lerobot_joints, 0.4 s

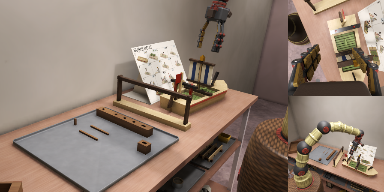R joints 47 19 22 73 10 71 -115, 495 -431 320, 7 16 -98, 90 -43 0, 86. Torso joints 253. Camera 133 919 562, 42 -84 -35, -88 -47 8
{"j1.pos": 47.1, "j2.pos": 18.8, "j3.pos": 21.5, "j4.pos": 72.8, "j5.pos": 10.1, "j6.pos": 70.8, "j7.pos": -115.3, "grip.pos": 65, "t1.pos": 253.1}

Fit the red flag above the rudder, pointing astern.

{"j1.pos": 49.7, "j2.pos": 16.6, "j3.pos": 21.1, "j4.pos": 73.6, "j5.pos": 5.7, "j6.pos": 70.3, "j7.pos": -111.0, "grip.pos": 82, "t1.pos": 253.1}
